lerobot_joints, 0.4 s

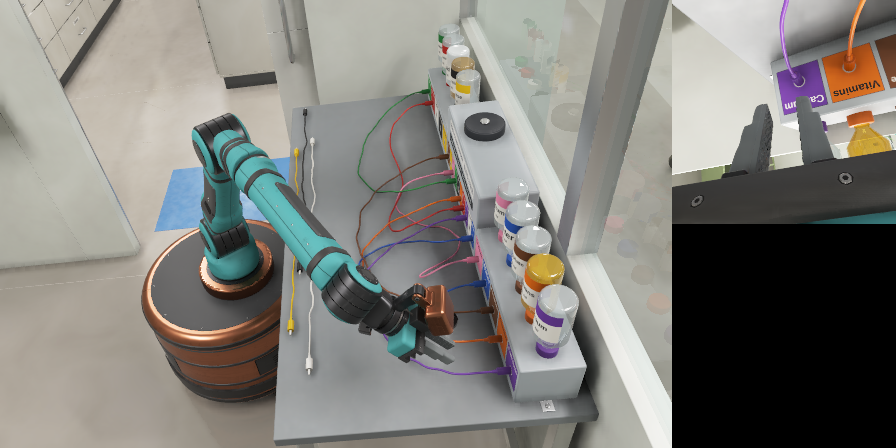R joints 51 26 71 42 55 -64, 763 -668 127, 73 -3 -68, 4 100 0, 22. Camera 733 -1285 1031, -16 72 -68, 99 12 -11
{"j1.pos": 50.9, "j2.pos": 25.7, "j3.pos": 71.2, "j4.pos": 41.8, "j5.pos": 55.4, "j6.pos": -64.2, "grip.pos": 20}

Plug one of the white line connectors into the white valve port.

{"j1.pos": 52.4, "j2.pos": 11.5, "j3.pos": 89.5, "j4.pos": 29.8, "j5.pos": 38.5, "j6.pos": -41.7, "grip.pos": 20}
